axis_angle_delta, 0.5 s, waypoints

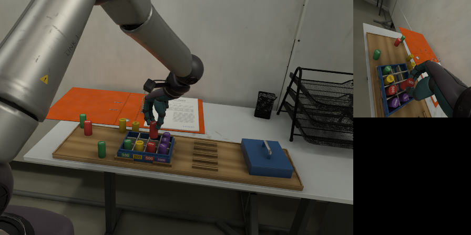R 595 -219 121, 2 0 -100, 80 59 1, 20, tips 15 29 124, 24 64 125, 6 63 125, -10 42 56, -22 41 51. Base. Camera -205 -222 538, 90 -7 -44, -4 -100 8

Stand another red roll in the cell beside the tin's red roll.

position: 0.0 -0.1 -4.6; rotation: -0.22 -0.01 0.98 0.4; gripper: 0.5; thumb: 0.0 1.1 -0.3; index: -0.1 -0.6 -0.2; middle: 0.0 -0.6 -0.2; ring: 0.0 -0.1 0.1; little: 0.1 -0.1 0.1
base: 0.0 0.0 0.0
